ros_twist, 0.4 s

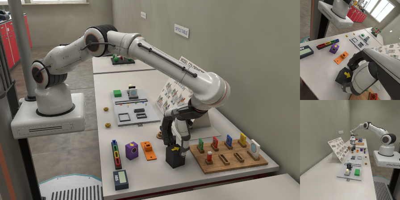R 511 -385 76, -1 0 -100, -26 97 0, 68, tips 21 22 177, 34 111 178, 9 111 178, -14 57 93, -30 55 85. Base. Camera 248 -1117 592, 21 89 -40, 97 -23 -1

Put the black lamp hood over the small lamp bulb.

twist: {linear: {x: 0.001, y: 0.001, z: -0.035}, angular: {x: 0.00, y: -0.01, z: 0.00}}
gripper: {position: 0.056}
thumb: {thumb_x: 0.000, thumb_y: 0.025, thumb_z: -0.002}
index: {index_x: 0.000, index_y: -0.013, index_z: 0.001}
middle: {middle_x: 0.000, middle_y: -0.011, middle_z: -0.002}
ring: {ring_x: 0.000, ring_y: 0.000, ring_z: -0.004}
little: {little_x: 0.001, little_y: -0.002, little_z: -0.003}
cmd_vel: {linear: {x: 0.000, y: 0.000}, angular: {z: 0.000}}
